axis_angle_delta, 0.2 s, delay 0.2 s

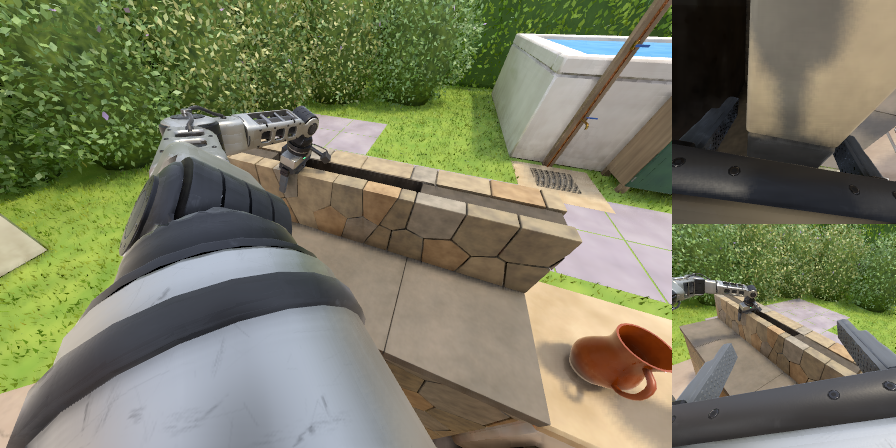R 392 -102 1305, 9 99 -7, 94 -7 33, 110. L 236 712 950, -22 26 -94, -77 -64 0, 95. Base. Head 63 43. Camera 77 74 1358, 33 65 -69, 89 -45 0

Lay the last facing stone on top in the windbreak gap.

right position: 0.0 0.0 0.0
left position: 0.4 -0.6 4.3; rotation: 0.81 -0.35 -0.48 1.6; gripper: 9.4
base: 0.0 0.0 0.0
